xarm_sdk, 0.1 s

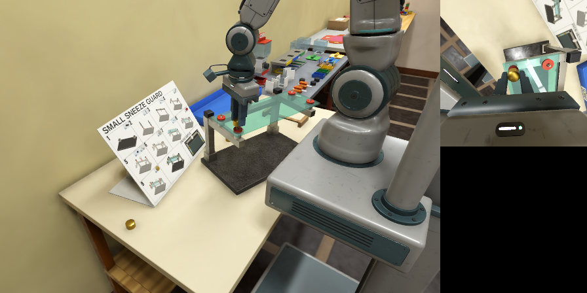R 346 67 260, 4 -1 -100, 91 -40 4, 25. Base. Camera -33 638 630, 51 -65 -56, -80 -61 -2
arm.set_servo_cartesian([345.8, 67.1, 259.9, 177.4, -0.5, 66.4])
arm.set_gripper_position(196)
base.move(0.0, 0.0, 0.0)

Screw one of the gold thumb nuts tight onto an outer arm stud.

arm.set_servo_cartesian([345.5, 66.3, 247.8, 177.4, -0.4, 66.4])
arm.set_gripper_position(1)
